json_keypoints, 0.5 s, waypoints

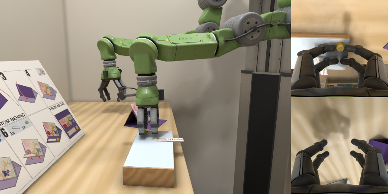R 535 -342 79, -6 6 -100, -67 73 9, 60, tips 18 -38 146, 18 38 147, -18 38 147, -18 -38 147. L 541 89 43, -4 3 -100, -50 -87 0, 19, tips 18 19 130, 18 -16 129, -18 -9 127, -18 9 127. Base. Camera 807 667 274, -39 -90 -18, -92 40 -1
{"right": {"points": [542.0, -349.6, 198.3, 562.0, -371.6, 75.3, 507.8, -312.7, 82.2], "thumb": [18.3, -38.2, 146.2], "index": [18.4, 38.1, 146.9], "middle": [-18.4, 38.4, 146.9], "ring": [-18.4, -38.0, 146.7]}, "left": {"points": [545.9, 85.3, 162.5, 531.4, 71.8, 42.6, 550.7, 105.2, 42.7], "thumb": [18.4, 18.6, 129.9], "index": [18.4, -16.0, 129.5], "middle": [-18.4, -9.1, 127.0], "ring": [-18.4, 9.3, 126.9]}, "base": [0.0, 0.0, 0.000]}

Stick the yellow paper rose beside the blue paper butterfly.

{"right": {"points": [542.4, -349.4, 198.3, 562.2, -371.4, 75.3, 508.2, -312.6, 82.2], "thumb": [18.3, -38.5, 146.2], "index": [18.4, 38.4, 146.9], "middle": [-18.4, 38.9, 146.8], "ring": [-18.4, -38.1, 146.7]}, "left": {"points": [544.0, 83.6, 179.8, 532.9, 76.1, 60.0, 544.8, 96.5, 59.9], "thumb": [18.4, 13.3, 127.9], "index": [18.4, -8.2, 126.5], "middle": [-18.4, -9.0, 127.0], "ring": [-18.4, 9.4, 126.9]}, "base": [0.0, 0.1, 0.000]}
